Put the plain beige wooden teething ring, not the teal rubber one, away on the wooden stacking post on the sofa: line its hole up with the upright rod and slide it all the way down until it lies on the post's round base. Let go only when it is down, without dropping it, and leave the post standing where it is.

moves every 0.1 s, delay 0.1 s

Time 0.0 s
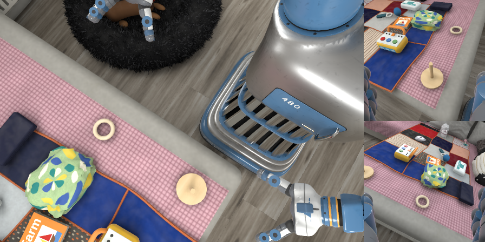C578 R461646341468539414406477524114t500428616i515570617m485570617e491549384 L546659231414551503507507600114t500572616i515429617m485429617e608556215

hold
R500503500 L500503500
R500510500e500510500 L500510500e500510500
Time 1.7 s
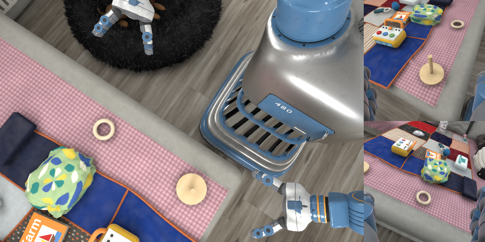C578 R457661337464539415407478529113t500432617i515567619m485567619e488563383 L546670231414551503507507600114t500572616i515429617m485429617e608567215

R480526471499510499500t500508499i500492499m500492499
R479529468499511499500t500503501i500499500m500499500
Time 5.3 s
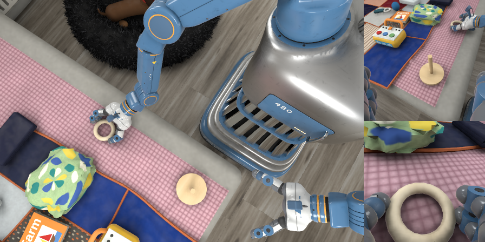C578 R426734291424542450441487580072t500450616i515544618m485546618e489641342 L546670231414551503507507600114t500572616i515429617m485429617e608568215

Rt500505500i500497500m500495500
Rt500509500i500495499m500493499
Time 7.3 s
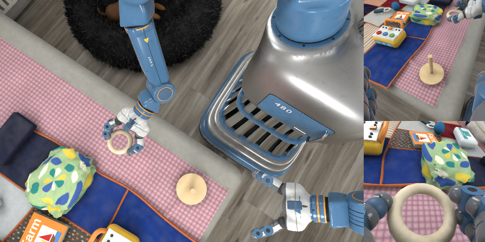C578 R453702273441544432421486559066t500453615i515536616m484547617e475611347 L546670231414551503507507600114t500572616i515429617m485429617e608568215

R541486473499489500500e498495487
R541488472500489500500e499498486
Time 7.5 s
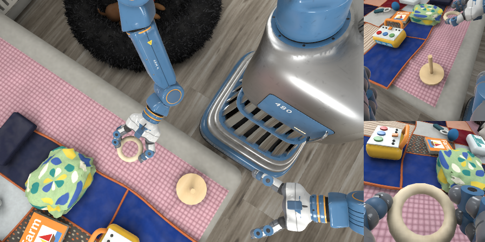C578 R460699268446544428417486554066t500453615i515536616m484547617e474610346 L546670231414551503507507600114t500572616i515429617m485429617e608568215

R542491471500489500500e499498482
R542493471500489500500e500500479
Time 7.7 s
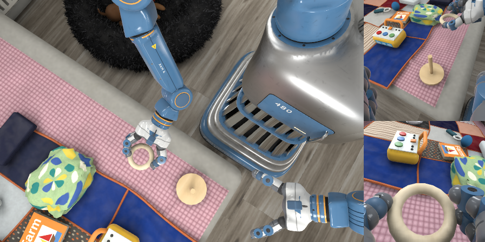C578 R472697260454544423412486545066t500453615i515536616m484547617e474610340 L546670231414551503507507600114t500572616i515429617m485429617e608568215

R542495472500489500500e502504478
R542496472500489500500e503505477
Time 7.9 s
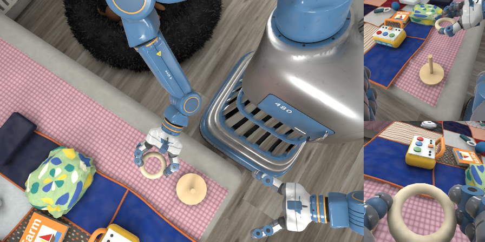C578 R481695254460544419408486537066t500453615i515536616m484547617e474610335 L546670231414551503507507600114t500572616i515429617m485429617e608567215

R543498471500489500500e504506476
R541499472500489500500m503488499e505507475
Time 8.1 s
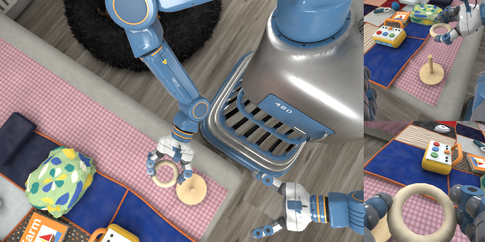C578 R490695247467544416406486530066t500453615i515536616m484547617e475612330 L546670231414551503507507600114t500572616i515429617m485429617e608568215

R536501476500490499500e506507477
R531501480500492499500e506506480
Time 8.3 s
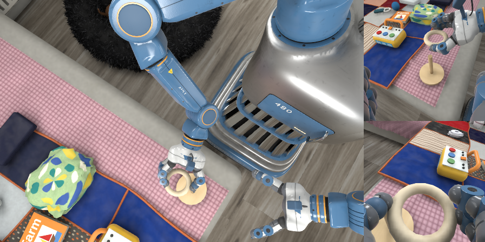C578 R499695242474544414404486522066t500453615i515536616m485547617e477613325 L546670231414551503507507600114t500572616i515429617m485429617e608568215

R523501485500495500500e506507484
R515501490
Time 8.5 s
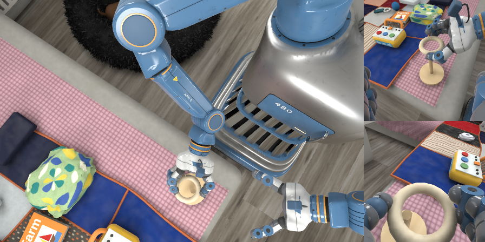C578 R504696238477544413403486518066t500453615i515536616m485547617e478615321 L546670231414551503507507600114t500572616i515429617m485429617e608568215

R508500494
hold
